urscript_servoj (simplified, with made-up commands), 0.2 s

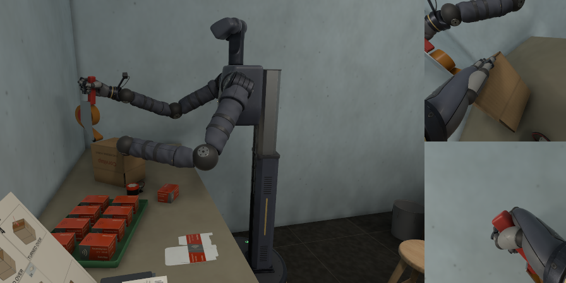R joints 58 9 -45 73 -26 -16 136, 758 47 1253, 49 87 2, 79 -45 42, 0, tips 21 60 108, 20 40 78, 4 27 77, -8 22 77, -19 26 77. L joints 28 37 -29 87 103 -63 -70, 533 131 924, 12 -48 -87, -18 85 -49, 30, tips 56 -104 74, 27 -144 97, 5 -154 102, -18 -145 98, -39 -122 86. Torso joints 751. Base. Camera 254 1364 1320, -7 -97 -25, -100 7 1
right: servoj([1.0170, 0.1532, -0.7805, 1.2679, -0.4481, -0.2808, 2.3727])
right: rq_move(255)
right: set_thumb([0.021, 0.060, 0.108])
right: set_index([0.020, 0.040, 0.078])
right: set_middle([0.004, 0.027, 0.077])
right: set_ring([-0.008, 0.022, 0.077])
right: set_little([-0.019, 0.026, 0.077])
left: servoj([0.4860, 0.6388, -0.5032, 1.5139, 1.8026, -1.0949, -1.2149])
left: rq_move(176)
left: set_thumb([0.056, -0.104, 0.074])
left: set_index([0.027, -0.144, 0.097])
left: set_middle([0.005, -0.154, 0.102])
left: set_ring([-0.018, -0.145, 0.098])
left: set_little([-0.039, -0.122, 0.086])
set_torso([0.751])
set_base([0.000, 0.000, 0.0000])

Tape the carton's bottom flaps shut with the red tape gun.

right: servoj([0.9285, 0.1013, -0.6869, 1.2204, -0.5445, -0.1834, 2.3600])
right: set_thumb([0.021, 0.077, 0.095])
right: set_index([0.019, 0.036, 0.071])
right: set_middle([0.004, 0.026, 0.069])
right: set_ring([-0.008, 0.023, 0.074])
right: set_little([-0.017, 0.025, 0.074])
left: servoj([0.4950, 0.6387, -0.5223, 1.5048, 1.7768, -1.0974, -1.1964])
left: rq_move(187)
left: set_thumb([0.055, -0.104, 0.074])
left: set_index([0.026, -0.139, 0.102])
left: set_middle([0.004, -0.152, 0.104])
left: set_ring([-0.019, -0.148, 0.092])
left: set_little([-0.040, -0.122, 0.085])
